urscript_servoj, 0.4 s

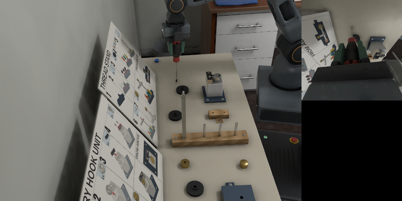R joints -20 20 81 1 78 -95, 511 171 156, 1 2 -100, -91 -42 -2, 32. Torso joints 380. Base. Camera 289 1244 807, 24 -74 -63, -97 -24 -8
servoj([-0.3577, 0.3543, 1.4162, 0.0117, 1.3541, -1.6521])
rq_move(169)
set_torso([0.380])
set_base([0.000, 0.000, 0.0000])

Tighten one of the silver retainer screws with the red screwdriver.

servoj([-0.3815, 0.3029, 1.3723, 0.0135, 1.4520, -1.7897])
rq_move(196)
set_base([0.000, 0.000, 0.0003])
